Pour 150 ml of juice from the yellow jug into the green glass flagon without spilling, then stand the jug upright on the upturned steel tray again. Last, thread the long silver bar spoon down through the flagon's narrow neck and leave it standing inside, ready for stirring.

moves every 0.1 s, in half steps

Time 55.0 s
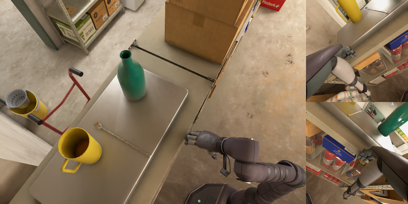C565 R545720298500600500413500550114t515476637i521609641m504609641r487610636l472611618e639724272 L496702214500600500587500450114t515524637i521391641m504391640r487390636l472389618e555724166

R502498499 L502498499
R502496499 L502496499
R502490499e500492500 L502490499e500492500
R502480499e500480500 L502480499e501480498
R502468499e502468499 L502468499e501468496
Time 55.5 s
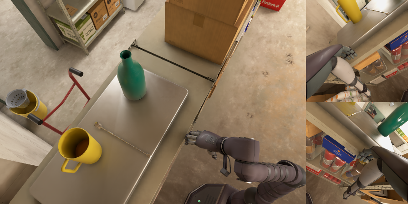C565 R545719298500600500413500550114t515476637i521609641m504609641r487610636l472611618e638723272 L496701214500600500587500450114t515524637i521391641m504391640r487390636l472389618e555723166

R502456499e502456499 L502456499e501456496
R502446499e500448500 L502444499e499448504
R502434499e495442503 L502434499e496444520
R501426498e490442505 L502426499e495444538
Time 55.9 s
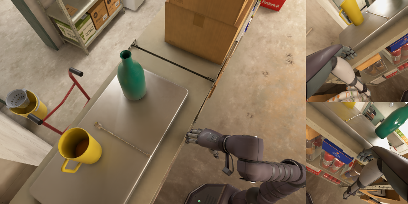C565 R545712298500600500413500550114t515476637i521609641m504609641r487610636l472611618e638716272 L496693214500600500587500450114t515524637i521391641m504391640r487390636l472389618e555716167

R501430498e493440504 L502430499e496442526
R501432498e494440505 L502432499e497442522
R502436499e498440501 L501436498e499442510
R503438497e502440499 L502440499e501440498
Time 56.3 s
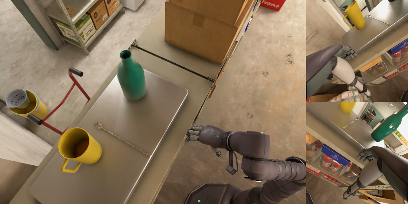C565 R545701298500600500413500550114t515476637i521609641m504609641r487610636l472611618e637707273 L496683214500600500587500450114t515524637i521391641m504391640r487390636l472389618e554708171

R502440499e502440499 L502440499e501440498
R502440499e500440500 L502438499e500440500
R502440499e502440499 L502438499e499440496
R502438499e500440500 L502438499e500440500
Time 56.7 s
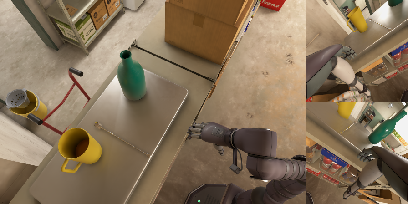C565 R545692298500600500413500550114t515476637i521609641m504609641r487610636l472611618e637697273 L496674214500600500586500450114t515524637i521391641m504391640r487390636l472389618e554699171

R502440499e502440501 L501440498e501440496
R502436499e500440500 L501438496e501440504
R502438499e500440500 L502440499e501440496
R502438499e500440500 L502438499e499440502
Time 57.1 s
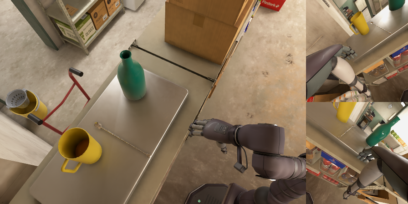C565 R545683298500600500413500550114t515476637i521609641m504609641r487610636l472611618e637688273 L496665214500600500587500450114t515524637i521391641m504391640r487390636l472389618e554689171

R502438499e500440500 L502436499e499440504
R503436497e500440500 L502436499e499440504
R503440497e502440499 L502440499e500438492
R502438499e500440500 L503438497e500440500
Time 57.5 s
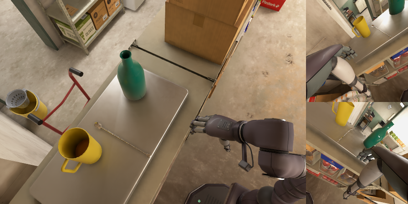C565 R545675298500600500413500550114t515476637i521609641m504609641r487610636l472611618e637679273 L496657214500600500586500450114t515524637i521391641m504391640r487390636l472389618e554680171

R502440499e500440500 L503438497e501440496
R502438499e500440500 L502438499e499440502
R502440499e500440500 L502440499e501440496
R502438499e500440500 L502438499e500440500
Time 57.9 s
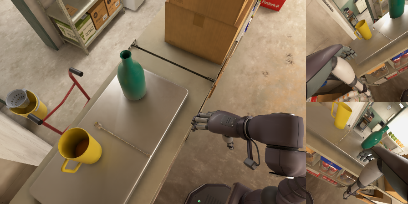C565 R545665298500600500413500550114t515476637i521609641m504609641r487610636l472611618e637670273 L496646214500600500587500450114t515524637i521391641m504391640r487390636l472389618e554671171

R503438497e500440500 L503438497e501440498
R502440499e501440498 L502438499e501440496
R502444499e505440497 L502444499e502438480
R502452499e511440493 L502452499e506436460
